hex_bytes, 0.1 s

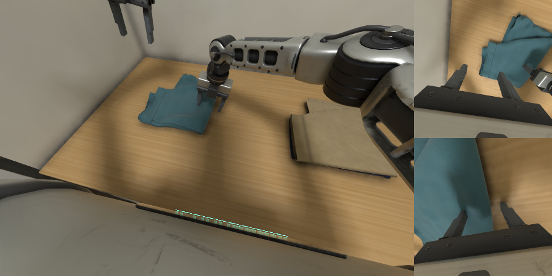R 10 391 407, -16 99 4, 96 17 -23, 75. L -201 172 465, -17 98 3, 97 17 -19, 69. Base. Head 12 57. Camera 413, 0 84 54, 100 0 0

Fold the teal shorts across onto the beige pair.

800802812800800800515800800800800800800603800800800800800
